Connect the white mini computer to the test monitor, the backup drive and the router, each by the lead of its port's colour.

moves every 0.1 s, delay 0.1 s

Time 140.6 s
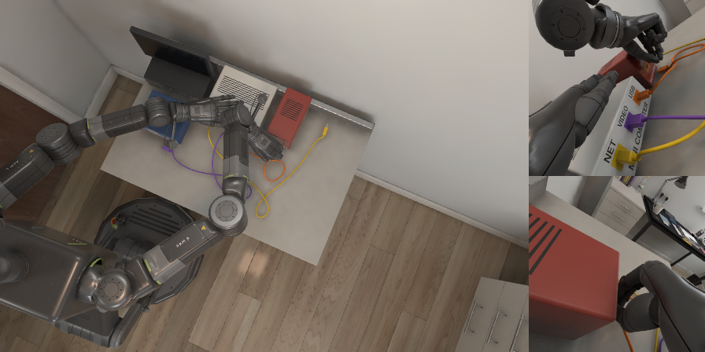C582 R509830321512599497579488439000t515546621i523552624m506553623r490543555l478542551e477764262 L465825347541591513409542493029t555396575i526357597m504347602r482355597l460377585e349788316

Rt500494503i501501501m500501502r500497511l501497509
Rt500497503i501499502m500498502
Rt500490502i500506501m500506501r500499505l500499504
R500500498501501501500t500487500i500511500m500511500r500500502l500500502
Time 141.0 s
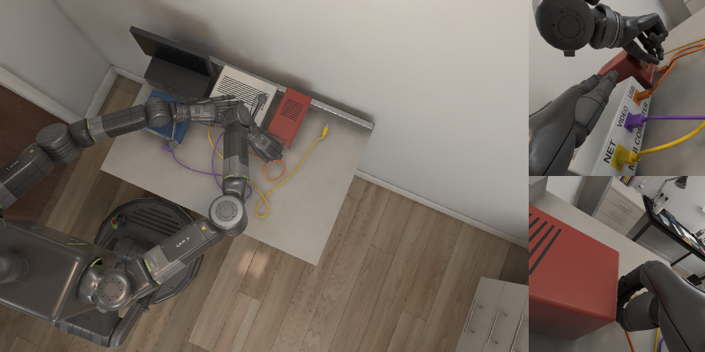C582 R509830321512599497579488439000t515541624i524553626m506553625r490540565l479539559e477764262 L465825347541591513409542493029t555396575i526357597m504347602r482355597l460377585e349788316

R501501498502502502500t500485500i500515500m500515500r500500501
R501502497503503503500
R501502497504503503500i500505500
R501502497504503503500
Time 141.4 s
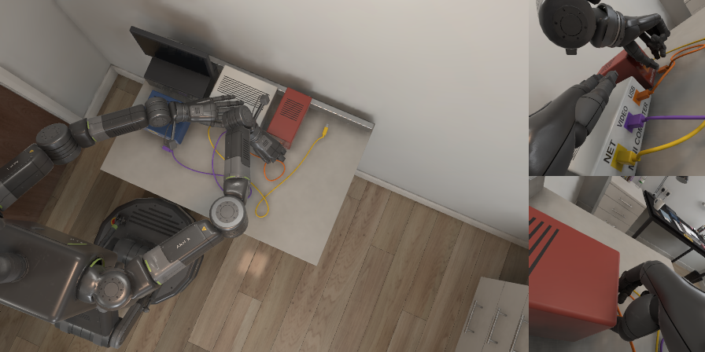C582 R510831321510600499578492437025t515527624i524567626m506567625r490540566l479539560e478765261 L465825347541591513409542493029t555396575i526357597m504347602r482355597l460377585e349788316

R501501497503503503500
R501501497503503503500
R501502498503503502500
R500506499
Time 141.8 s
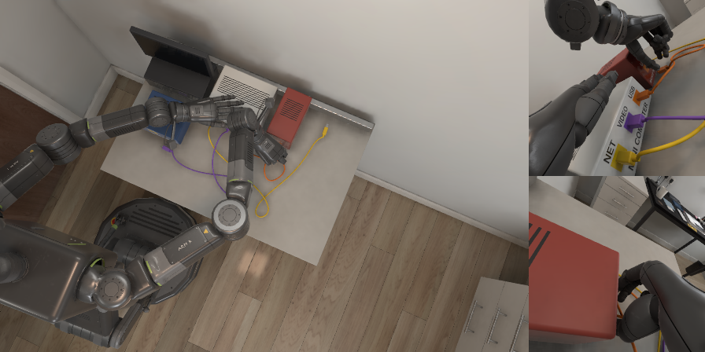C582 R511832320505600504575499434028t515525625i524568626m506568625r490540566l479539560e479765259 L465825347541591513409542493029t555396575i526357597m504347602r482355597l460377585e349788316

R500510500
R499513501
R499512502
R499507501
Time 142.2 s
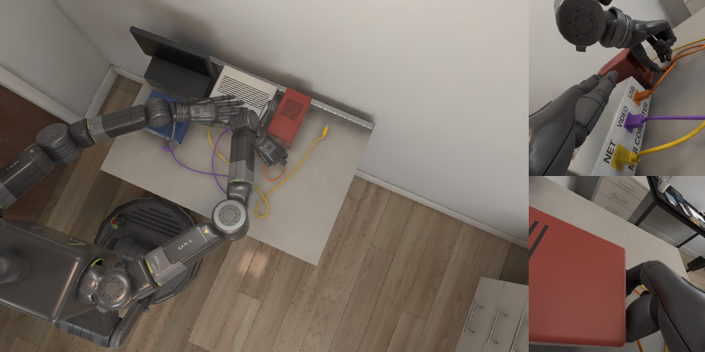C582 R511837320505600505574500433028t515525625i524568626m506568625r490540566l479539560e478768260 L465825347541591513409542493029t555396575i526357597m504347602r482355597l460377585e349788316

hold
R499500499501500500500
hold
hold
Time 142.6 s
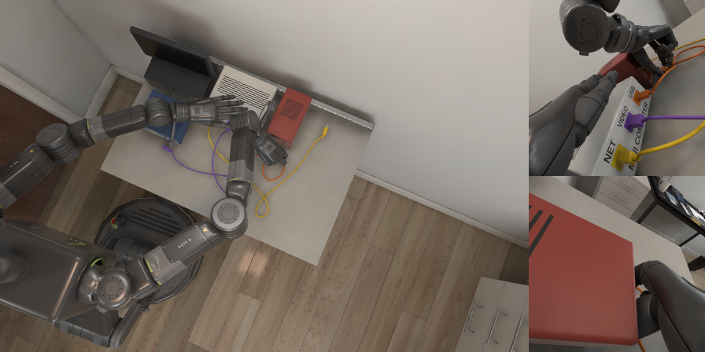C582 R511838321505600505574500433028t515525625i524568626m506568625r490540566l479539560e478768260 L464825347541591513409542493029t555396575i526357597m504347602r482355597l460377585e349788316

R499500500499499501500m501501501
R498501501499497502500
R498502501499496502500
R498502501499497501500
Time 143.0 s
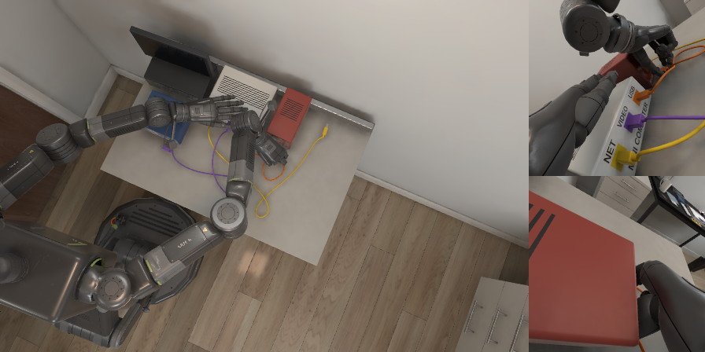C582 R511838321503600504575500434028t515525625i524568626m507568625r490540566l479539560e478768261 L465825347541591513409542493029t555396575i526357597m504347602r482355597l460377585e349788316

hold
R498501500500499501500
Rm500501501
Rt500499500
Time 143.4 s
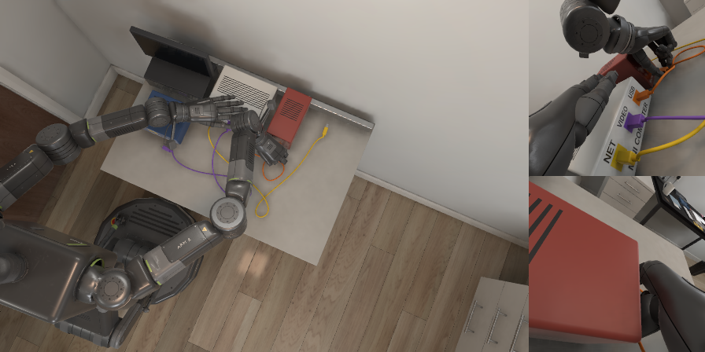C582 R511838321502600503577500436028t515526624i524568626m507568625r490540566l479539560e478768261 L464825347541591513409542493029t555396575i526357597m504347602r482355597l460377585e349788316

Rm500502501
Rt500505500i500494500m500496500
hold
Rt500505500i500494500m500495500
Rt500505500i500494500m500495501
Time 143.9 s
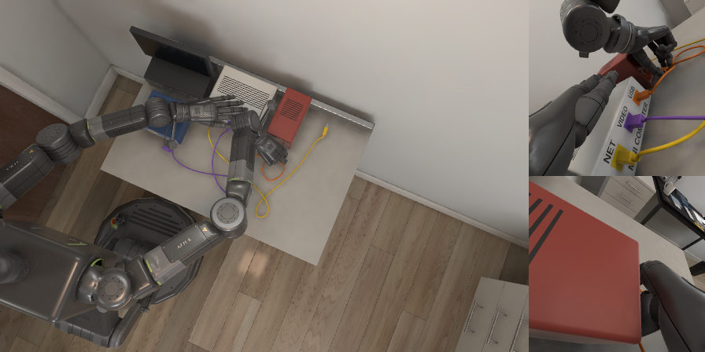C582 R511838321502600503577500436021t515529625i524564626m507565625r490540566l479539560e478768261 L465825347541591513409542493029t555396575i526357597m504347602r482355597l460377585e349788316

Rt500505500i500493500
R497502499t500501500i500495500m500495500
R497502500i500499499m500494500
Rm500497500
